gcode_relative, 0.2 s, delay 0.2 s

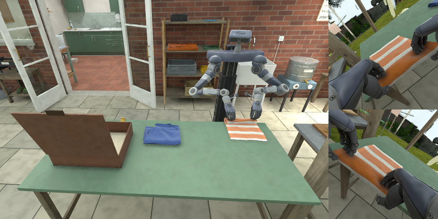R 451 -79 832, 6 16 -99, 99 14 9, 34, tips 15 23 124, 21 71 125, 4 71 125, -12 72 122, -28 74 110. L 456 88 852, 8 -15 -98, -98 17 -11, 28, tips 14 -25 125, 21 -69 125, 4 -69 126, -12 -69 122, -28 -71 109. Base. Camera 1811 -605 1744, -85 -5 -52, -5 100 -2

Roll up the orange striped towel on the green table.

T1 G91 G1 X0.0 Y0.0 Z0.0 A0.0 B0.0 C0.0 S34.0
T2 G91 G1 X-2.0 Y0.0 Z-6.5 A0.2 B-0.2 C0.0 S33.7
T2 M100 (thumb) -0.4 1.0 0.0
T2 M100 (middle) 0.0 -1.1 -0.1
T2 M100 (ring) 0.0 -0.9 0.0
